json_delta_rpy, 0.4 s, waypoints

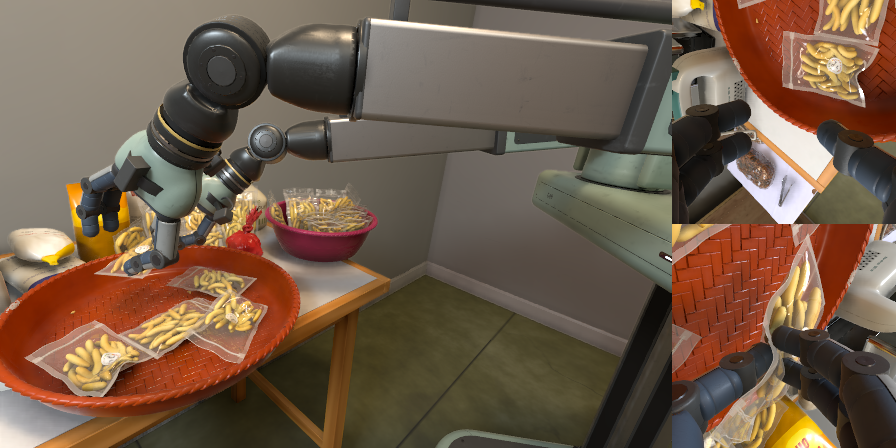R 868 36 125, 65 30 -70, 44 59 67, 0, tips 0 -15 145, 12 1 147, -12 1 147. L 801 220 204, 60 -14 -79, -75 26 -61, 42, tips 0 30 145, 12 -29 146, -12 -29 147. Camera 536 554 374, 7 -94 -33, -99 -11 9

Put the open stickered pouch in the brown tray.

{"right": {"position": {"x": 1.7, "y": 22.8, "z": -63.2}, "rotation": {"roll": 3.1, "pitch": -3.8, "yaw": -3.8}, "thumb": {"thumb_x": 0.0, "thumb_y": 9.7, "thumb_z": -4.0}, "index": {"index_x": 0.0, "index_y": -8.4, "index_z": -4.0}, "middle": {"middle_x": 0.0, "middle_y": -8.6, "middle_z": -4.1}}, "left": {"position": {"x": 0.1, "y": 0.0, "z": 0.0}, "thumb": {"thumb_x": 0.0, "thumb_y": 1.0, "thumb_z": -0.4}, "index": {"index_x": 0.0, "index_y": -0.7, "index_z": -0.2}, "middle": {"middle_x": 0.0, "middle_y": 0.5, "middle_z": -0.2}}}
